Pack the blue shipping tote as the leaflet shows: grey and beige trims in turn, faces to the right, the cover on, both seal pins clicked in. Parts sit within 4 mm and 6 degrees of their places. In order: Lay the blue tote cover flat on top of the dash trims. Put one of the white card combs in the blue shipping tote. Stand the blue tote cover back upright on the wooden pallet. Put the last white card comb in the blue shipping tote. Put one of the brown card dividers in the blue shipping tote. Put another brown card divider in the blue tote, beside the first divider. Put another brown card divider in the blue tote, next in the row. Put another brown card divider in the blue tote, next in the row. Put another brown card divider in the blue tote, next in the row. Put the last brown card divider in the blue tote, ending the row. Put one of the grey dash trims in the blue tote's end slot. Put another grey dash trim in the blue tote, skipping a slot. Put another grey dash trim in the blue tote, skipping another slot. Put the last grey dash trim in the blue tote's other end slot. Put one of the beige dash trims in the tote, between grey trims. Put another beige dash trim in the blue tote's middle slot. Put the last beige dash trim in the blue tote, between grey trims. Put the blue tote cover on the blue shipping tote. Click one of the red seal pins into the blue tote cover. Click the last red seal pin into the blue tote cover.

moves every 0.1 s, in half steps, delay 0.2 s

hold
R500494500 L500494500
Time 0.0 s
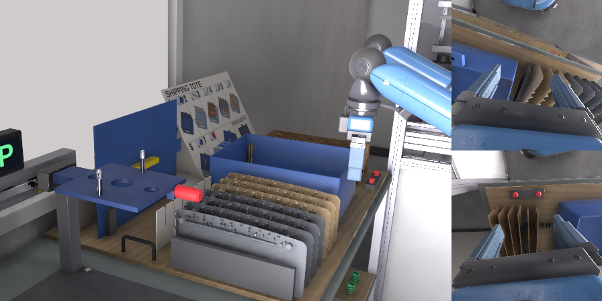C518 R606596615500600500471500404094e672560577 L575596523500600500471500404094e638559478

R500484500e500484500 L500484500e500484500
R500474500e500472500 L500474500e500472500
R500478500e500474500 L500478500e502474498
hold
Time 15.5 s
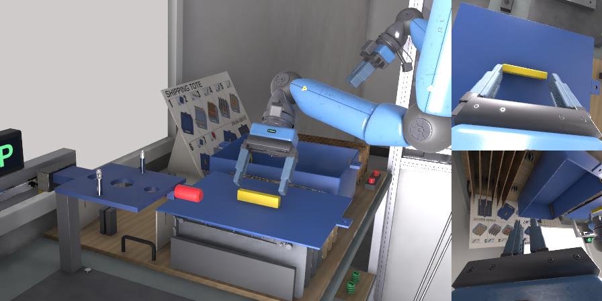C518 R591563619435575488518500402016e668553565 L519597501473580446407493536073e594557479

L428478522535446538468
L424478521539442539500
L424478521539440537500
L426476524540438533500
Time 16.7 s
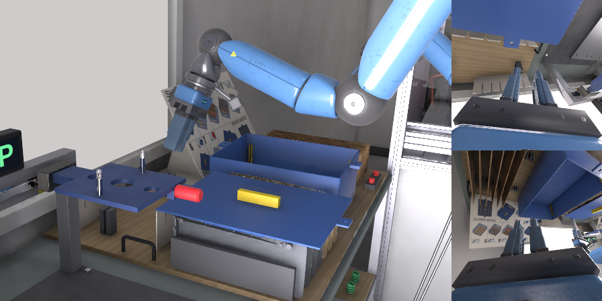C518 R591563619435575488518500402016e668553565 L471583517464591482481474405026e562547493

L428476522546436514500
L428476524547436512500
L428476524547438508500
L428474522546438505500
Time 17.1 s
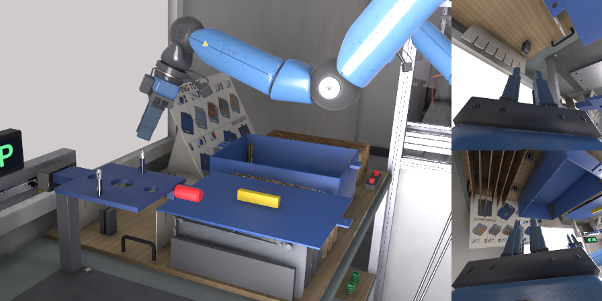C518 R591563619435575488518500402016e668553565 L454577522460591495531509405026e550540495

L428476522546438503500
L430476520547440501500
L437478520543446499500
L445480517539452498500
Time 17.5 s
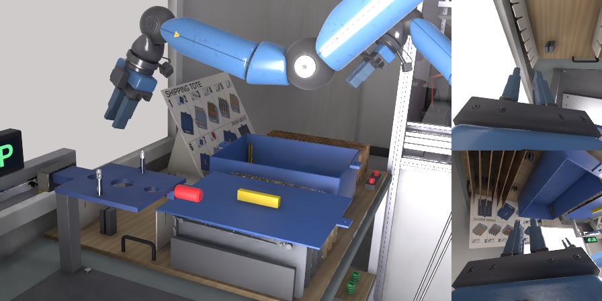C518 R591563619435575488518500402016e668553565 L438572527457590508569538438026e538531496

L461484512529466498500
L476490509516480499500
hold
L500498500502498500500
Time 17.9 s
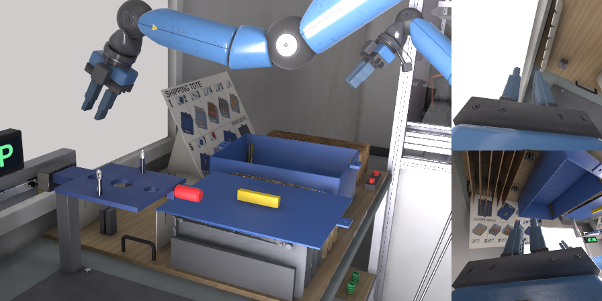C518 R591563619435575488518500402016e668553565 L428569530455588516583547469026e531523496

hold
L500500500
hold
hold
hold
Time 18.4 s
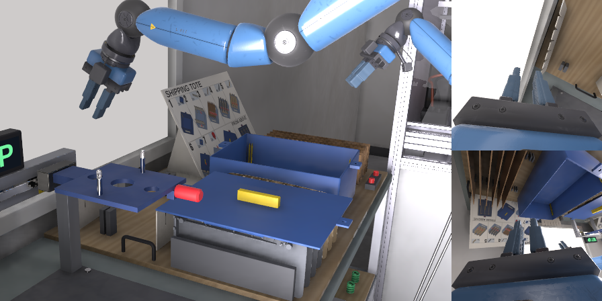C518 R591563619435575488518500402016e668553565 L428569530455588516583548470026e531523496

R500506500e500506500 L500506500e500508500
R500518500e500518500 L500518498e500520500
R500530500e500530500 L500530498e500532500
R500540500e500538498 L500540500e500538500
R500550500e503542496 L500550500e502542500
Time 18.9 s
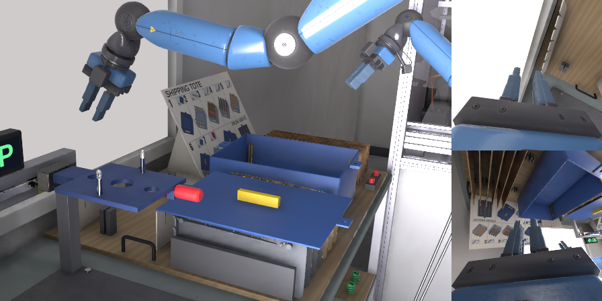C518 R591566619435575488518500402016e668557565 L428572530455588516583548470026e531527496

R500548500e503542496 L500548500e502542500
R502540498e500540498 L500540500e500540500
R502538498e500540500 L502536500e500540500
R500538500e500540500 L502538500e500540500
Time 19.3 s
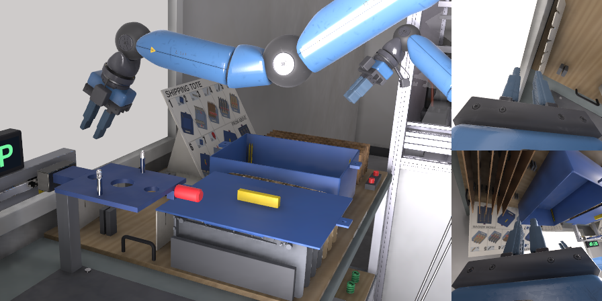C518 R590577619435575488518500402016e668566564 L428582530455588516583548470026e531536496

R500540500e500540500 L500540500e500540500
R500540500e500540500 L500540500e500540500
R500540500e500540500 L500540500e500540500
R500538500e500540500 L500538500e500540500
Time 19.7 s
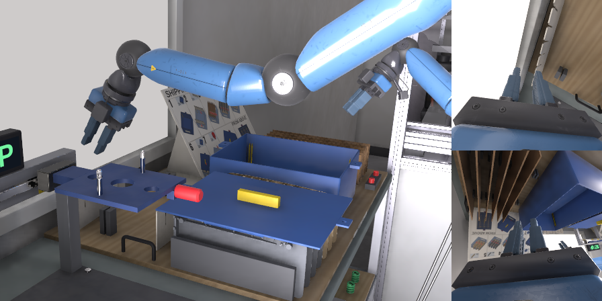C518 R591586619435575488518500402016e668575564 L428591530455588516583548470026e531545496

R500538500e500540500 L500538498e500540500
R500538500e500540500 L500538498e500540500
R500538500e500540500 L500538500e500540500
R500538500e500540500 L500538500e500540500
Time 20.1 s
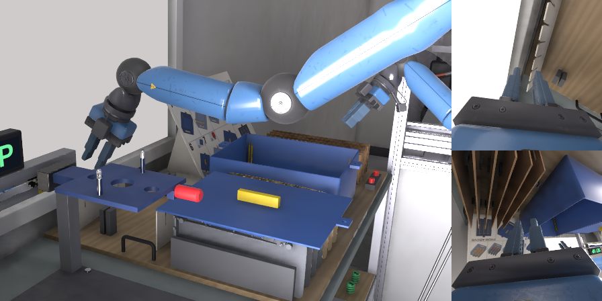C518 R591595619435575488518500402016e668584564 L428600530455588516583548470026e531554496

R500532500e500540502 L502534500e500540500
R502522500e497536504 L502524500e500538500
R502510498e497520504 L500510500
hold
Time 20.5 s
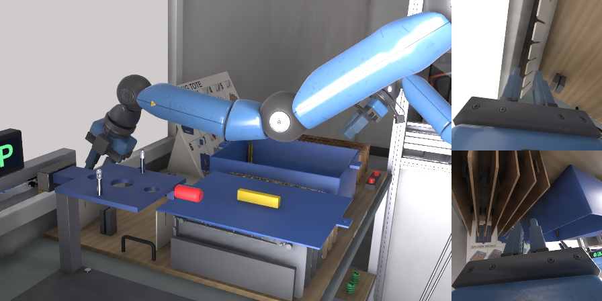C518 R590602619435575488518500402016e668593565 L428608530455588516583548470026e531563496

R500500500
hold
hold
L496508501
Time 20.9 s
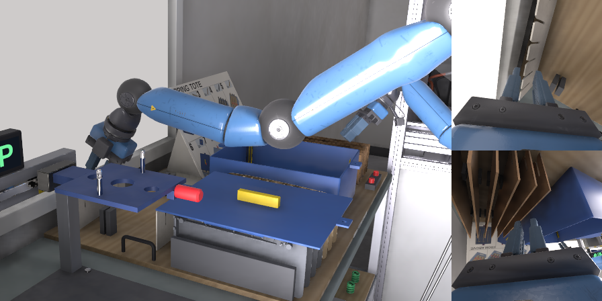C518 R591603619435575488518500402016e668593565 L428608530455588516583548470026e531563496

L491518502
L485528505
L480536506
L485532505
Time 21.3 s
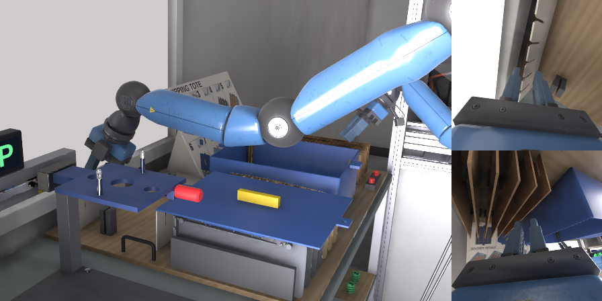C518 R591603619435575488518500402016e668593565 L427611530455588516583548470026e529560497

L493520503
L507508497
L522504492
L531502488
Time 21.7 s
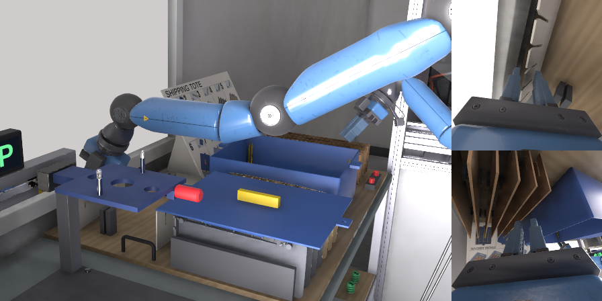C518 R590603619435575488518500402016e668593565 L424617531455588516583548470026e527558497

L535502487
L533502488
L526504491
L513502495
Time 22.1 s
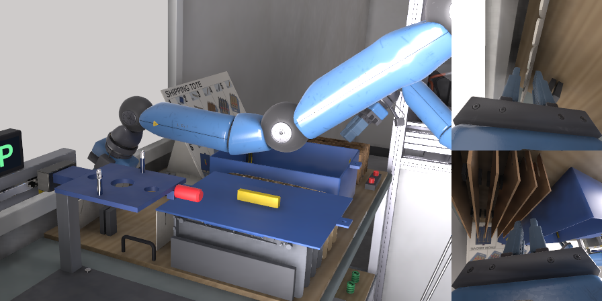C518 R591603619435575488518500402016e668593565 L431618529455588516583548470026e535568495

hold
hold
L500500500500500500474
hold
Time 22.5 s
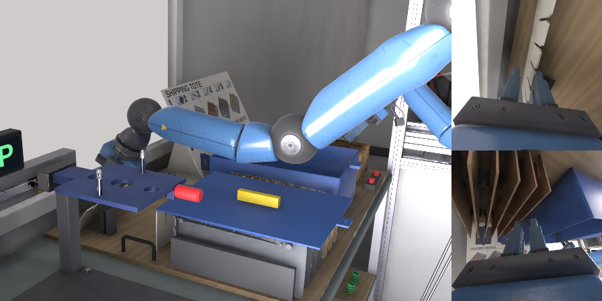C518 R591603619435575488518500402016e668593565 L434618528455588516583548470026e536570494

hold
hold
hold
hold
hold
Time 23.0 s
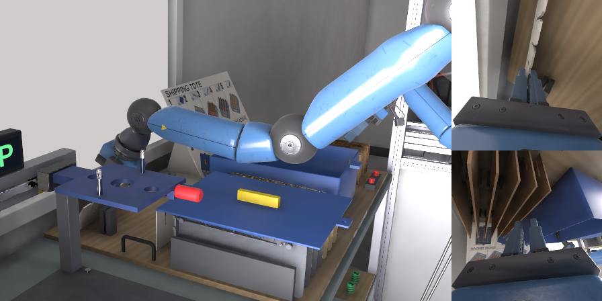C518 R591603619435575488518500402016e668593565 L434618528455588516583548470002e536570494

hold
R500496500 L500496500
R500488500e500488500 L500488500e500488500
R500476500e500474498 L500476500e500474500
R500464498e500464498 L502464500e500464500
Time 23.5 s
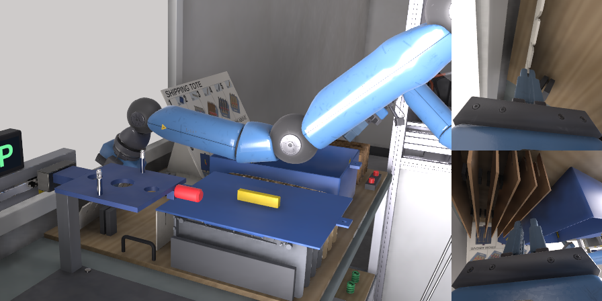C518 R591602619435575488518500402016e668592565 L434617528455588516583548470002e536569494

R502454498e500460502 L502454498e500460500
R502448500e497458504 L500446498e500458500
R500454500e500458502 L500452500e500460500
R500460500e500460500 L500460500e500460500
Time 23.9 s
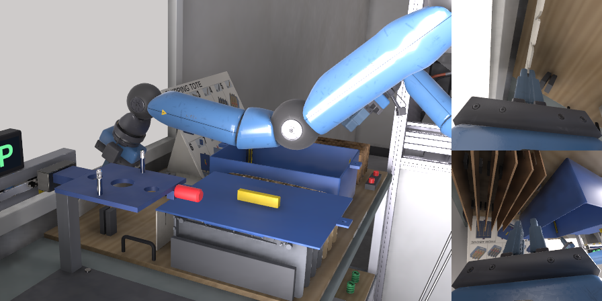C518 R591592619435575488518500402016e668584566 L434607528455588516583548470002e536560494

R500460500e500460500 L500462500e500460500
R500458500e500460500 L500460500e500460500
R500458500e500460500 L500458500e500460500
R500460500e500460500 L502458500e500460500
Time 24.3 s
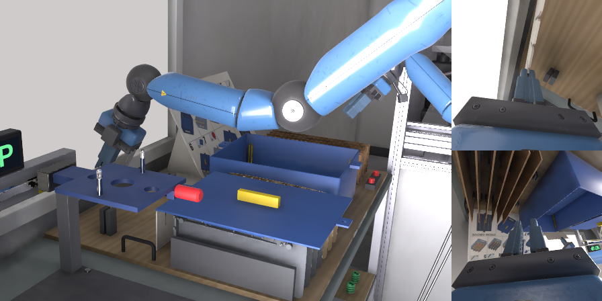C518 R591583619435575488518500402016e668575566 L434598528455588516583548470002e536551494

R500460500e500460500 L502458500e500460500
R500462500e500460498 L500462500e500460500
R500460498e500460498 L500462498e500460500
R502458498e500460500 L500458498e500460500
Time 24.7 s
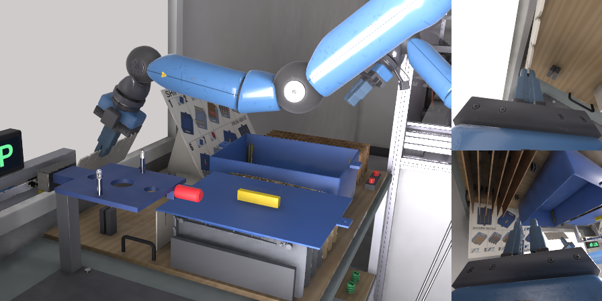C518 R590574619435575488518500402016e667566566 L434589528455588516583548470002e536542494

R502458500e500460500 L500458500e500460500
R500462500e500460500 L500462500e500460500
R500472500e503462496 L500470500e500460500
R500484500e503472495 L500482500e502472500
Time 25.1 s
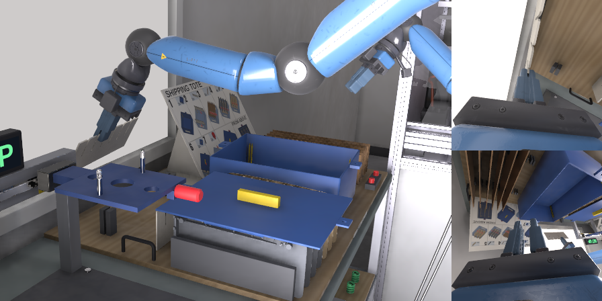C518 R591565619435575488518500402016e668557566 L434581528455588516583548470002e536533494

hold
hold
hold
hold
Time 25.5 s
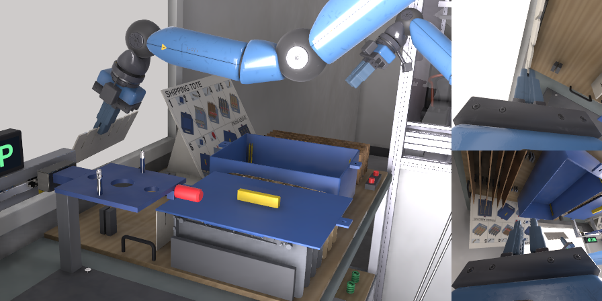C518 R591563619435575488518500402016e668553565 L434579528455588516583548470002e536530494

hold
L514498509498500498500
L534498521499498494500
L561502541498496489500
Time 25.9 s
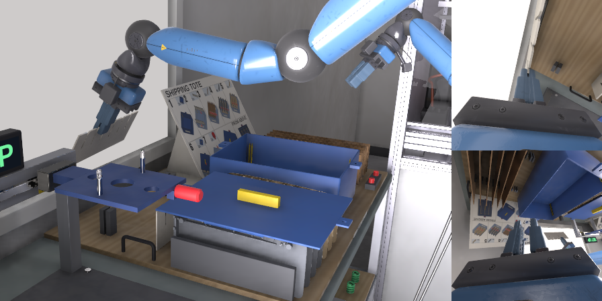C518 R590563619435575488518500402016e668553565 L435578529456588516583547470002e537530495

L584502558497496485500
L602502570494498480500
L609502575494496480500
L611502578494496480500
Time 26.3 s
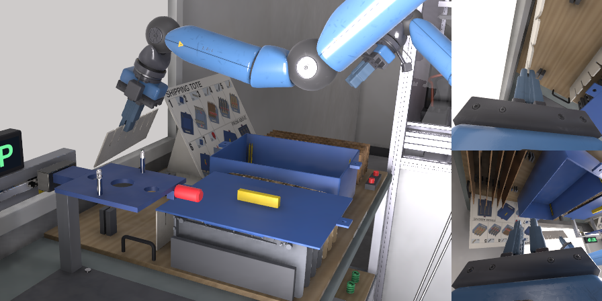C518 R590563619435575488518500402016e668553565 L452579540465593513588537471002e545535500

L611502576494496478500
L611502576494496478500
L613502576494496478500
L613502578494496478500
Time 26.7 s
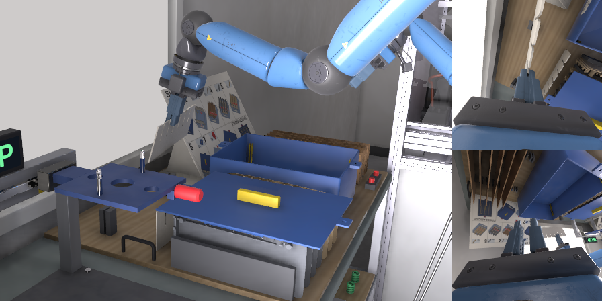C518 R591563619435575488518500402016e668553565 L476580557478597507594523473002e553538507

L611500578494496478500
L606500573494496480500
L595500564495496483500
L570500547497496487500
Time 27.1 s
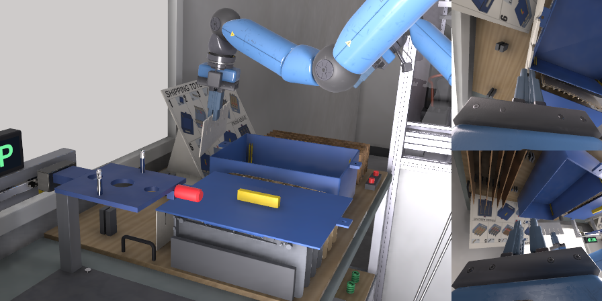C518 R591563619435575488518500402016e668553565 L501580574493600502597507475002e559537516

L541500529498498491500
R500498498 L518500512
hold
hold
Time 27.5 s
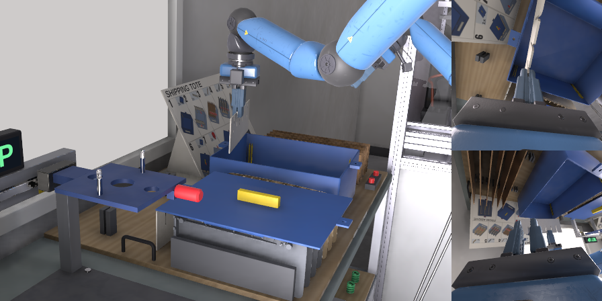C518 R591563619435575488518500402016e668553565 L511580581500600500597500477002e561536520

L500498500
L500502500
L500520500500502500500
L498538502502506500500
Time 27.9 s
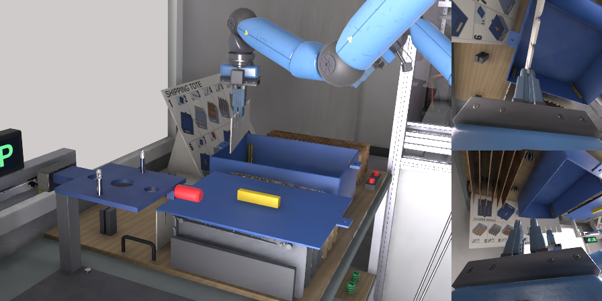C518 R591563619435575488518500402016e668553565 L511580581500600500597500477002e561536520

L487534503502514500500
L478520506500522500500
L480510508500522500500
L484506507500516500500
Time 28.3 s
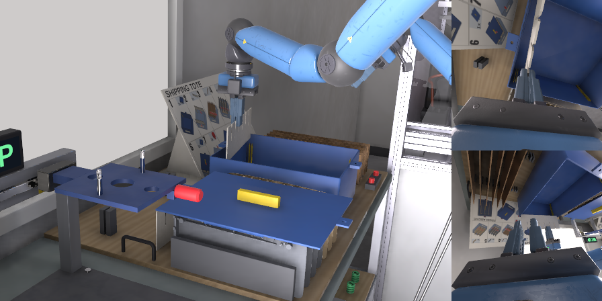C518 R591563619435575488518500402016e668553565 L509587582500600500594500467002e560535521

L491502504500508500500
hold
hold
L500502498502500500500
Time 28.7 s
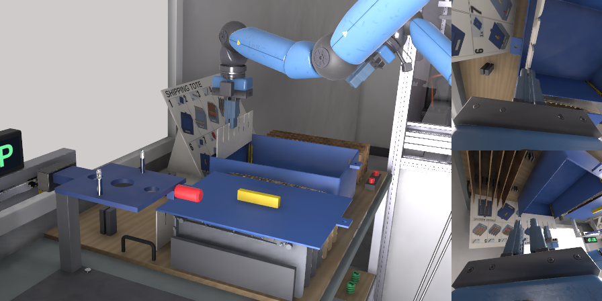C518 R591563619435575488518500402016e668553565 L506588583500600500592500460002e558533522

L500508498
L500516500
L500524500
L502536500
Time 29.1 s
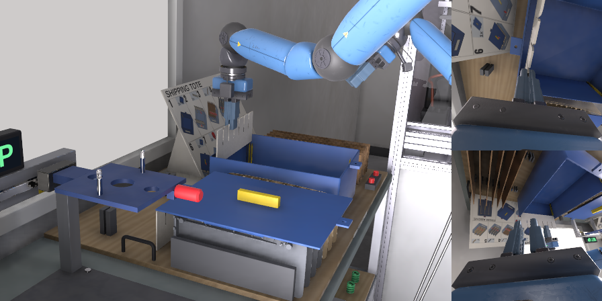C518 R591563619435575488518500402016e668553565 L506590583500600501592500460002e558533522

L502548500
L500560500
L500564500
L500552500
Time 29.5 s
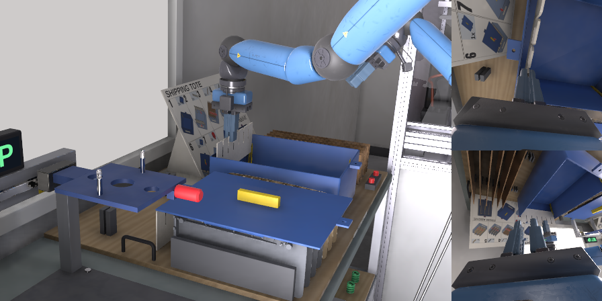C518 R591563619435575488518500402016e668553565 L507601583500600500592500460002e558532522

L500534498
L500516498
hold
L500498500
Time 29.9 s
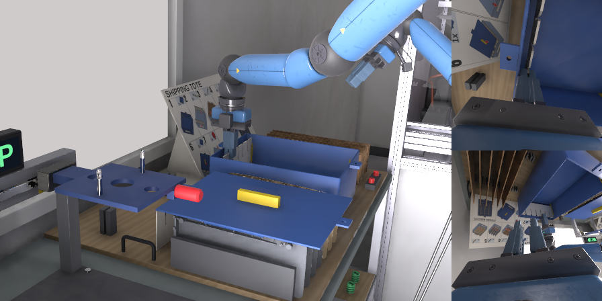C518 R591563619435575488518500402016e668553565 L507609583500600501592500460002e557531523

hold
L500498500500502500510
L500498500500500500507
L500500500500500500500
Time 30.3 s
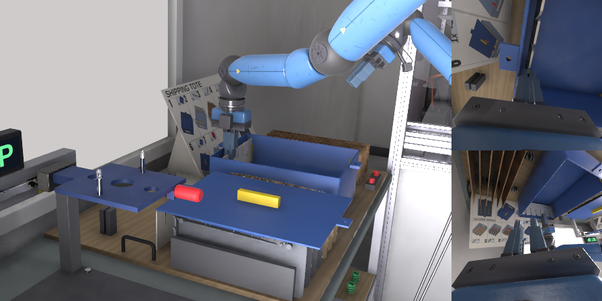C518 R591563619435575488518500402016e668553565 L507609583500600501591500459002e557531523

hold
hold
hold
hold
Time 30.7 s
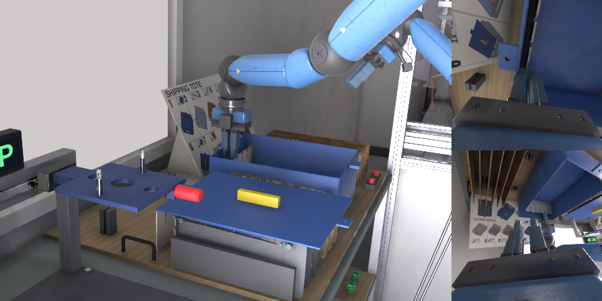C518 R591563619435575488518500402016e668553565 L507609583500600501591500459008e557531523

hold
hold
L502480500
L502458498500502500540
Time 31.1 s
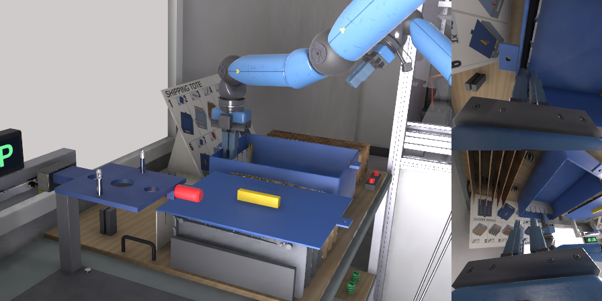C518 R591563619435575488518500402016e668553565 L506609583500600501591500459008e557531524

L502430490498508502540
L504412478496522501540
L509422457489548502540
L514446433483574505540
